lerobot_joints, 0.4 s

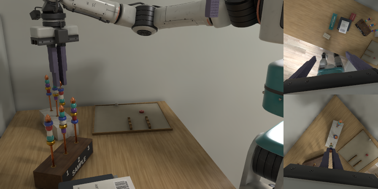R joints 53 72 -30 67 -110 108 -108, 420 -618 183, 0 0 -100, -100 -8 0, 12. L joints 130 2 -92 77 -50 98 -103, 369 -51 403, 0 0 -100, 0 -100 0, 128. Torso joints 382. Base. Camera 770 158 416, -63 -71 -32, -75 66 0
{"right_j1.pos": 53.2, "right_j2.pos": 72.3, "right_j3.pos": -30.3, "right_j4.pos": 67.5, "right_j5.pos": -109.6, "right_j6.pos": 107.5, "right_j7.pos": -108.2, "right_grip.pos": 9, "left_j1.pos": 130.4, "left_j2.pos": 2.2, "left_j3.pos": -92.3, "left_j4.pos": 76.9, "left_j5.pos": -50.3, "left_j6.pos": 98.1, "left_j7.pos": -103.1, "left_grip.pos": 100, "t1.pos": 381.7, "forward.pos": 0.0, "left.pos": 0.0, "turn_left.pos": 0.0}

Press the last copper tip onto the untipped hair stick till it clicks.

{"right_j1.pos": 52.2, "right_j2.pos": 72.3, "right_j3.pos": -30.4, "right_j4.pos": 67.6, "right_j5.pos": -109.2, "right_j6.pos": 106.6, "right_j7.pos": -108.1, "right_grip.pos": 0, "left_j1.pos": 130.4, "left_j2.pos": 2.0, "left_j3.pos": -92.3, "left_j4.pos": 76.6, "left_j5.pos": -50.4, "left_j6.pos": 98.2, "left_j7.pos": -103.2, "left_grip.pos": 100, "t1.pos": 381.5, "forward.pos": 0.0, "left.pos": 0.0, "turn_left.pos": 0.0}
